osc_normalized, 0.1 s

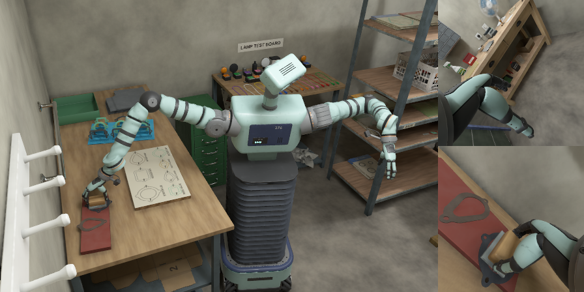R 277 -759 44, 0 0 -100, 21 -98 0, 59, tips 14 3 105, 17 75 105, 3 76 105. L 322 458 177, 0 0 -100, -100 0 0, 81, tips 13 10 103, 18 -89 104, 3 -89 105. Base. Camera 1547 -346 1126, -84 7 -54, 8 100 1

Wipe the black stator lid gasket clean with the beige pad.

[-0.002, 0.014, 0.001, 0.000, 0.000, 0.000, -0.10, 0.000, 0.000, 0.000, 0.000, 0.000, 0.000, 0.000, 0.000, 0.000, 0.000, 0.000, 0.000, 0.000, 0.000, 0.000, -1.00, 0.000, 0.000, 0.000, 0.000, 0.000, 0.000, 0.000, 0.000, 0.000, 0.000, 0.000, 0.000]
